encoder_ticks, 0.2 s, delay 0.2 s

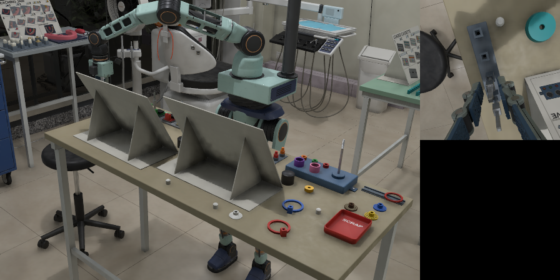R joints 31 64 -40 67 40 63 -72, 421 -490 944, -1 0 -100, 0 100 0, 27. Torso joints 454. Base. Camera 1662 1149 1676, -70 -58 -41, -64 76 3
2401,2775,1597,2812,2504,2760,1225,27,454,0,0,2048

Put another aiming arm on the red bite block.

2401,2780,1602,2816,2507,2748,1223,27,454,0,0,2048
